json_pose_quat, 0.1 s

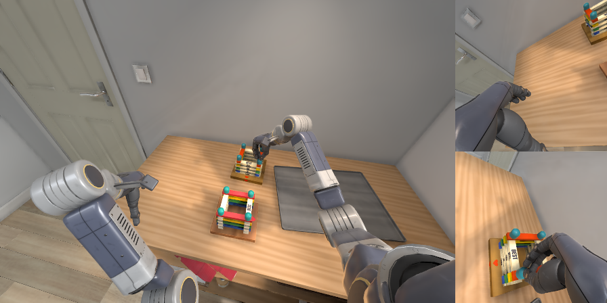R 623 -291 135, 0 0 -100, 93 36 0, 0, tips 16 41 123, 23 56 125, 6 53 124, -10 40 66, -21 39 59. L 456 143 203, 0 0 -100, -99 12 0, 96, tips 15 12 123, 21 -106 124, 4 -106 125, -13 -107 122, -28 -104 102. Base. Camera 117 -22 626, 75 -19 -64, -24 -97 0
{"right": {"position": [0.623, -0.291, 0.135], "rotation": [0.001, 0.565, 0.825, 0.001], "gripper": 0.000, "thumb": [0.016, 0.041, 0.123], "index": [0.023, 0.056, 0.125], "middle": [0.006, 0.053, 0.124], "ring": [-0.010, 0.040, 0.066], "little": [-0.021, 0.039, 0.059]}, "left": {"position": [0.456, 0.143, 0.203], "rotation": [0.001, -0.664, 0.748, 0.001], "gripper": 0.096, "thumb": [0.015, 0.012, 0.123], "index": [0.021, -0.106, 0.124], "middle": [0.004, -0.106, 0.125], "ring": [-0.013, -0.107, 0.122], "little": [-0.028, -0.104, 0.102]}, "base": [0.000, 0.000, 0.000]}

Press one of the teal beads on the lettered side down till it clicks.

{"right": {"position": [0.621, -0.291, 0.123], "rotation": [0.001, 0.564, 0.826, 0.000], "thumb": [0.018, 0.056, 0.117], "index": [0.022, 0.048, 0.122], "middle": [0.005, 0.047, 0.121], "ring": [-0.010, 0.040, 0.063], "little": [-0.020, 0.039, 0.056]}, "left": {"position": [0.455, 0.143, 0.204]}}
